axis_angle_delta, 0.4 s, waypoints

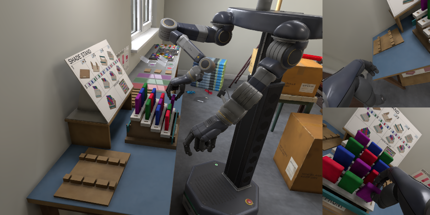R 401 -96 170, 16 -9 -98, 84 -51 18, 11, tips 15 34 123, 24 60 125, 6 60 124, -10 43 56, -22 42 51. L 503 329 182, 0 0 -100, -98 21 0, 58, tips 15 -10 124, 24 -84 126, 7 -83 126, -10 -40 66, -21 -39 60. Base. Camera 860 795 644, -35 -81 -47, -92 38 5

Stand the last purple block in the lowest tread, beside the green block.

right position: 0.2 -0.1 -1.1; rotation: 0.37 0.27 0.89 1.1; gripper: 0.0; thumb: 0.2 2.2 -0.9; index: -0.2 -1.2 -0.4; middle: 0.0 -1.1 -0.5; ring: 0.0 0.0 0.0; little: 0.1 -0.1 0.1
left position: 0.0 0.0 0.0; gripper: 5.8; thumb: 0.0 0.0 0.0; index: 0.0 0.0 0.0; middle: 0.0 0.0 0.0; ring: 0.0 0.0 0.0; little: 0.1 0.0 0.0
base: 0.0 0.0 0.0
